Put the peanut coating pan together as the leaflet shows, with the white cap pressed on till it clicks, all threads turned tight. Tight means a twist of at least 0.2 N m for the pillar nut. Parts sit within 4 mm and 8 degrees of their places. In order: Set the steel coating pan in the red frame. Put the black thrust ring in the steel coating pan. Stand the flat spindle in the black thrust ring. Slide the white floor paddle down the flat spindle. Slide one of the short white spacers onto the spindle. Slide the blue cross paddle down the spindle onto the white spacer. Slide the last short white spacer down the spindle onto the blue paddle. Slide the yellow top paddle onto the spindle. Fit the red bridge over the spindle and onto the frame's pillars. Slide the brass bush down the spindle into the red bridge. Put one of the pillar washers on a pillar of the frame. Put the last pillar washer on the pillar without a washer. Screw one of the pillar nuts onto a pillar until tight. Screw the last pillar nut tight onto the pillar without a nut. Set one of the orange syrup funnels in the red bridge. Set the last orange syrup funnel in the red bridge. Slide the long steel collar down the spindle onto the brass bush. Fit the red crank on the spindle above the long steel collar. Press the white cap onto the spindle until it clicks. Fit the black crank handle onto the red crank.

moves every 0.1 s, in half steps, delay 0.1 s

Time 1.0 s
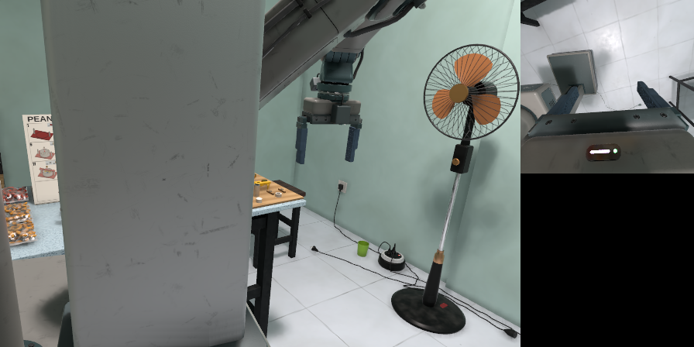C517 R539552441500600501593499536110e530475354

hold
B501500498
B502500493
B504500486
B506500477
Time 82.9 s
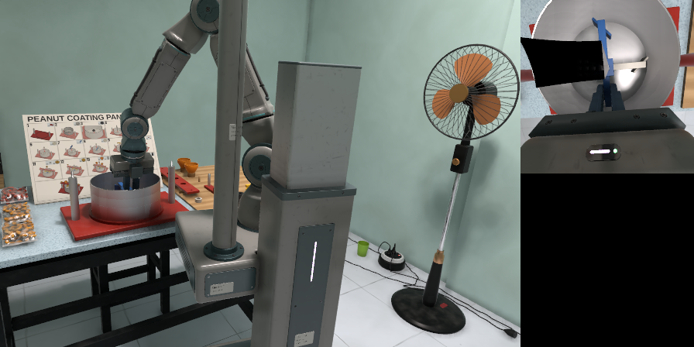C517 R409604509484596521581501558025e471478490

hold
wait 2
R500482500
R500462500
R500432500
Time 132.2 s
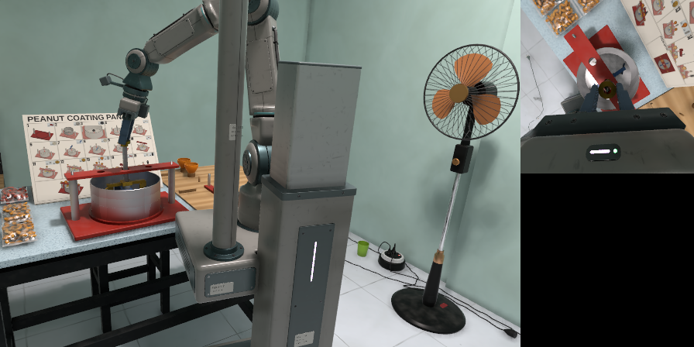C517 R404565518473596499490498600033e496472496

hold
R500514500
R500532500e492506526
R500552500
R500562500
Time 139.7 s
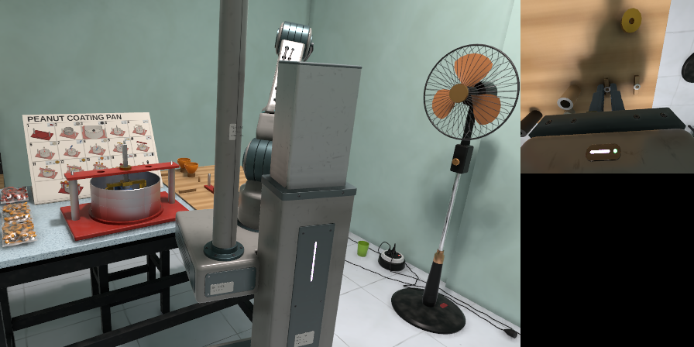C517 R519620582501600501583499556011e524488534

hold
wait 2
R500482500
R498462498
R482442491
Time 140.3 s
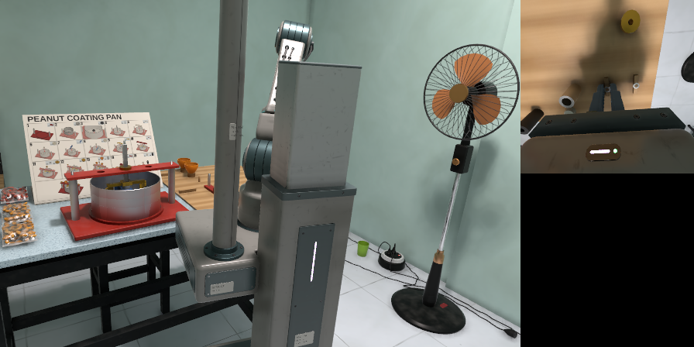C517 R518616582501600502583499556011e523486531

R462430482
R431434467500498500500
R406446452
R393454446
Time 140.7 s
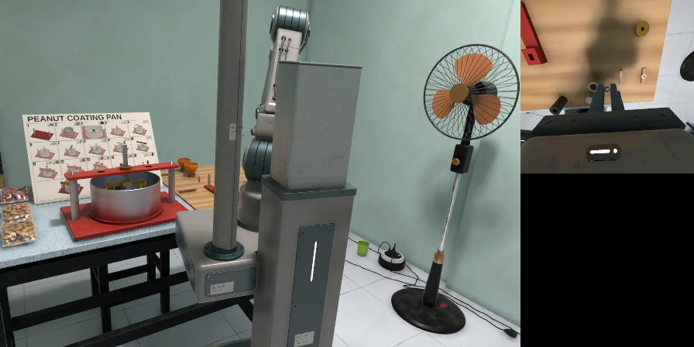C517 R505603575501600502582498557011e516478518

R393454446
R393454446
R391454446
R391454446
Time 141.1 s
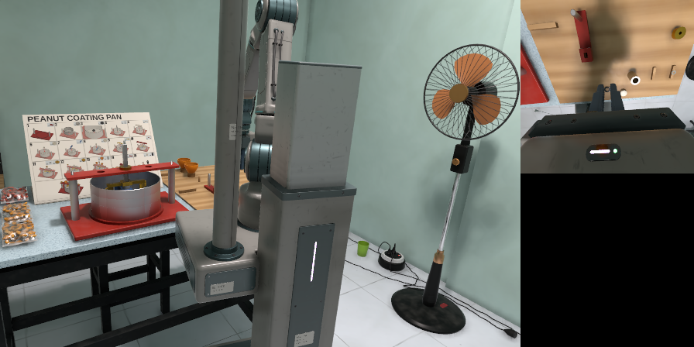C517 R478592562500600502582498557011e507473505

R393454446498498500500
R393454446
R391454448
R391454448500498502500
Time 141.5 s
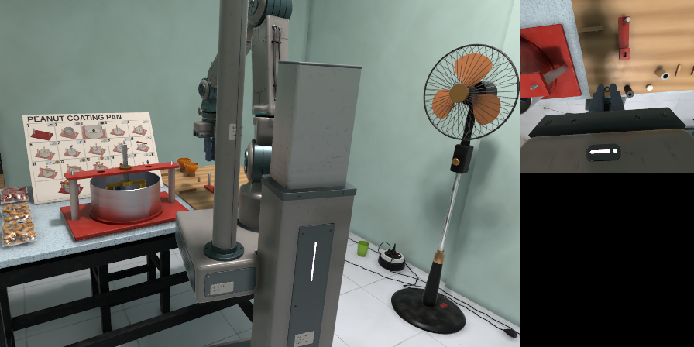C517 R455582550500600502582499558011e502471497

R393456448
R400464451
R413478456
R445504473
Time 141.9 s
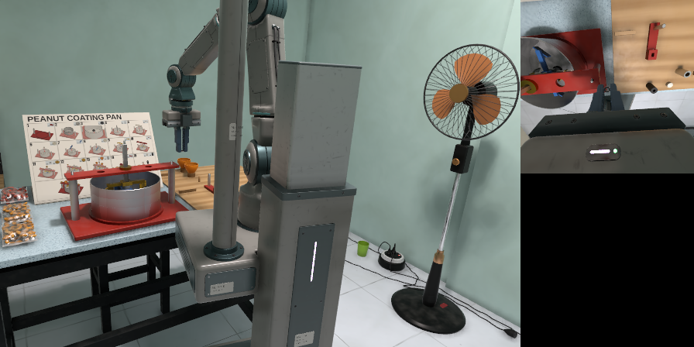C517 R437575540500600502581499558011e498471495

R476524488
R493522497
hold
hold
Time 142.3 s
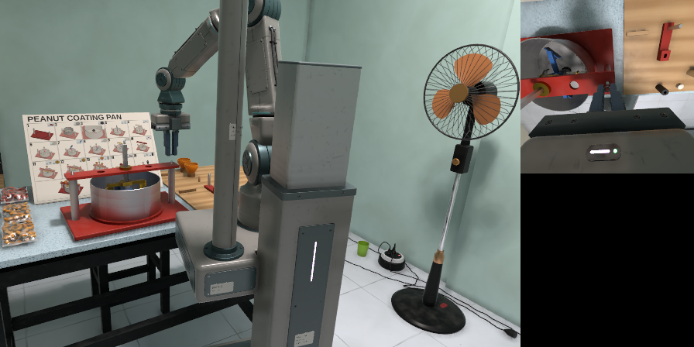C517 R434579538499600501581500558011e496472499

hold
hold
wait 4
R502510502
R502520502e499506518
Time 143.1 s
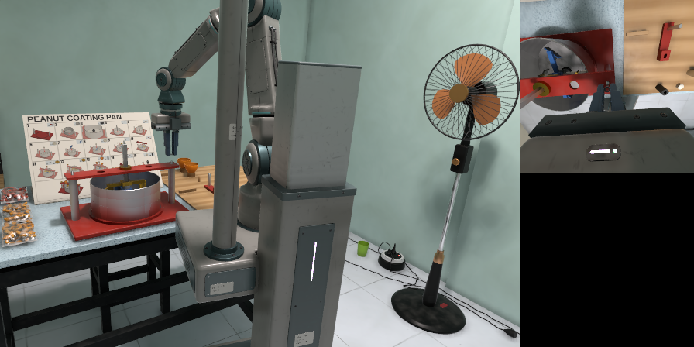C517 R434580539499600501581500558011e496472499

R500522502
R500516502
R500514498
R500514500
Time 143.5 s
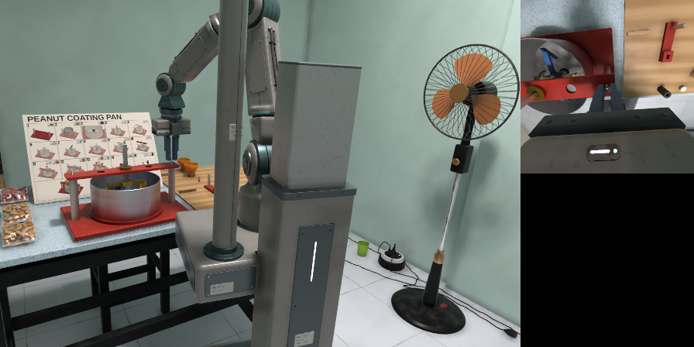C517 R434583539499600501581500558011e496473502

R500508500
hold
hold
R500506500
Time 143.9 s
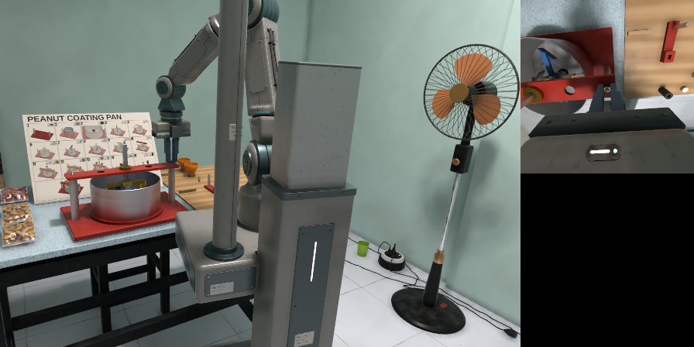C517 R434585539499600501581500558011e495473503

R500510500
R500508500
hold
hold
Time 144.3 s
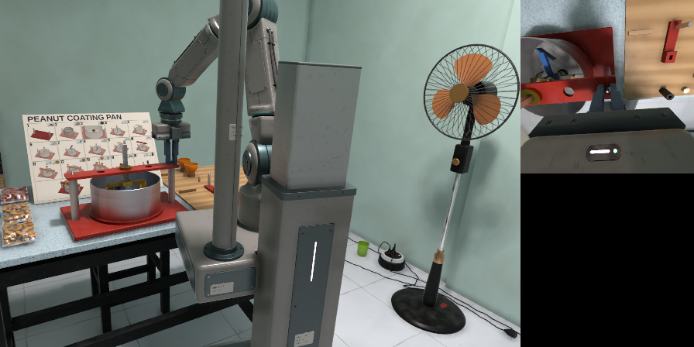C517 R434586539499600501581500558011e495474504

R500500500500500500514
hold
hold
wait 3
R500482500
